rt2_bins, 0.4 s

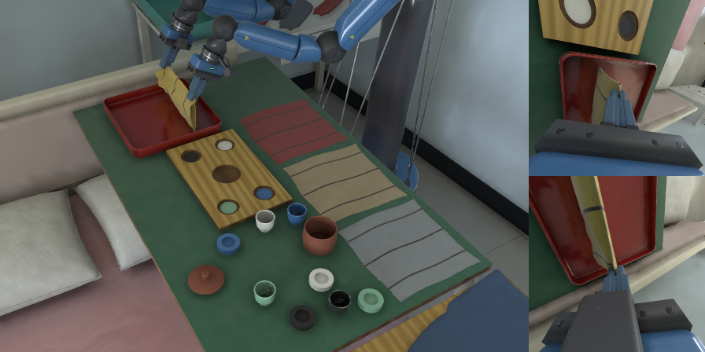R 687 -186 127, 50 2 -86, 86 3 50, 4. L 679 17 127, 51 1 -86, 86 3 51, 3. Base. Camera 1183 1352 1097, -36 -64 -67, -88 48 2

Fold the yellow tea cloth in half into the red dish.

0 146 129 122 128 126 128 238 146 128 122 128 126 128 243 128 128 128
